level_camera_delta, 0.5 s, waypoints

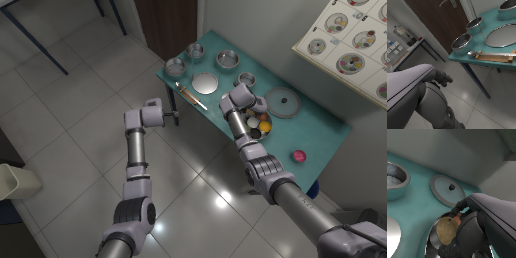R 287 810 414, 0 100 0, 98 0 18, 35, tips 15 12 125, 23 78 126, 5 45 63, -12 43 56, -28 40 51. L -155 782 380, -1 100 0, 27 0 -96, 96, tips 15 12 123, 26 -105 124, 5 -106 125, -16 -106 122, -40 -102 103. Base. Camera 1674, 0 93 36, 100 0 0

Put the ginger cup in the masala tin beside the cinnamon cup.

R501522501501500500501t500499500i500501500m500500500r500499501l500500500 L501500500 B500500500
